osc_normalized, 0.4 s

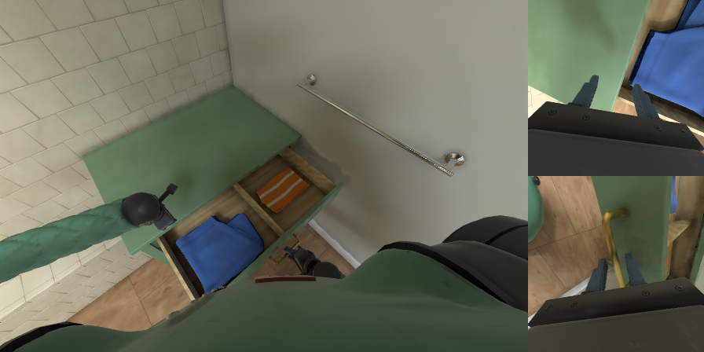R 305 -160 737, 60 34 -72, 63 35 69, 32. L 490 263 923, 37 5 -93, -79 -51 -34, 60. Base. Camera 123 -13 1606, 55 -12 -83, -21 -98 0

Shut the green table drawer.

[0.041, 0.022, -0.050, 0.000, 0.000, 0.000, 0.42, 0.000, 0.000, 0.000, 0.000, 0.000, 0.000, -0.10, 0.000, 0.000, 0.000]
